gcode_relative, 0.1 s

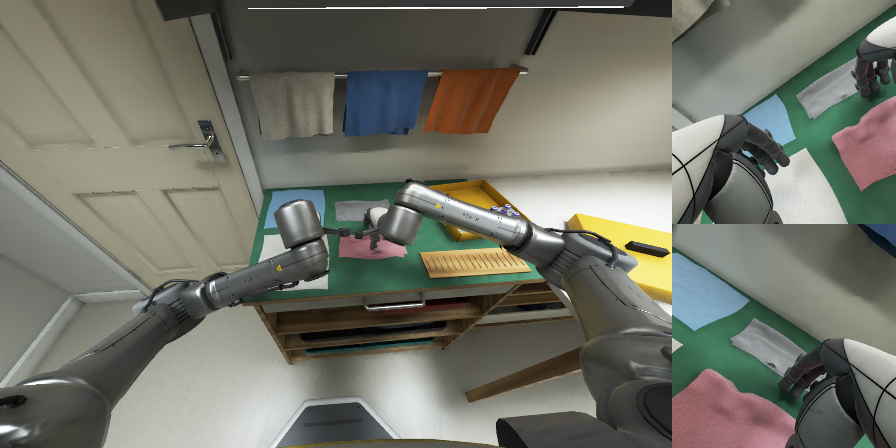R 608 -145 23, 16 6 -99, 99 -4 16, 70, tips 12 9 134, 24 96 136, 7 96 135, -12 96 131. L 545 25 68, 3 -3 -100, -100 -3 -3, 72, tips 11 -7 134, 25 -95 135, 7 -95 135, -11 -96 131. Base. Head -4 45. Camera 136 -6 563, 70 -4 -71, -6 -100 0

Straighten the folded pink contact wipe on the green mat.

T1 G91 G1 X-1.9 Y-0.1 Z0.0 A0.0 B0.0 C0.0 S74.7
T2 G91 G1 X0.0 Y0.0 Z0.0 A0.0 B0.0 C0.0 S72.7
